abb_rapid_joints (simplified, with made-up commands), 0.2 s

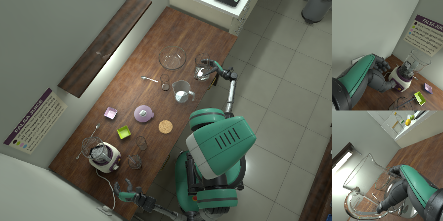R joints -25 7 104 75 113 -68 0, -22 -704 155, 100 -1 -8, -1 -100 -2, 96, tips 12 -18 120, 21 99 125, 3 102 126, -14 104 122, -28 104 102. L joints 24 16 -10 127 30 -74 68, 527 76 304, 29 -79 -54, -94 -34 0, 38, tips 15 -20 124, 21 -73 126, 4 -74 126, -13 -74 122, -28 -76 110. Torso joints 268. Base. Camera 237 266 1794, 1 -37 -93, -100 6 -4
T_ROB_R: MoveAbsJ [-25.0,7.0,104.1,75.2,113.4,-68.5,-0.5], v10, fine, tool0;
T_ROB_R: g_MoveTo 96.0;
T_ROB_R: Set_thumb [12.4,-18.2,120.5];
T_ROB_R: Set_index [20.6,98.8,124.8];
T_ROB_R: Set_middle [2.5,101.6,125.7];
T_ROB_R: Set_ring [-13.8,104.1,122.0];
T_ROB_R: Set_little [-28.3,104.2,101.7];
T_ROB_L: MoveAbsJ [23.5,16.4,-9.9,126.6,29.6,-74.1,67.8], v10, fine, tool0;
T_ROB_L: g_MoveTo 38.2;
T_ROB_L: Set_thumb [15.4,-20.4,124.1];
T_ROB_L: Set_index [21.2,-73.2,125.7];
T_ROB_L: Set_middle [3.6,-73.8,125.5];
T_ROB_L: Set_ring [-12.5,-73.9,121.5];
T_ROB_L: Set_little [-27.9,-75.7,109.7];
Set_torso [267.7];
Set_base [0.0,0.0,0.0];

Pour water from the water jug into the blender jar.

T_ROB_R: MoveAbsJ [-27.9,9.3,104.4,74.9,115.2,-72.3,2.2], v150, fine, tool0;
T_ROB_R: g_MoveTo 88.6;
T_ROB_R: Set_thumb [18.0,37.7,122.3];
T_ROB_R: Set_index [20.4,54.7,120.8];
T_ROB_R: Set_middle [4.5,68.3,122.3];
T_ROB_R: Set_ring [-12.6,88.3,124.7];
T_ROB_L: MoveAbsJ [23.3,16.5,-9.6,126.6,29.9,-73.9,67.7], v10, fine, tool0;
T_ROB_L: Set_thumb [15.4,-20.0,124.1];
T_ROB_L: Set_ring [-12.5,-73.5,121.5];
T_ROB_L: Set_little [-27.8,-75.9,109.7];
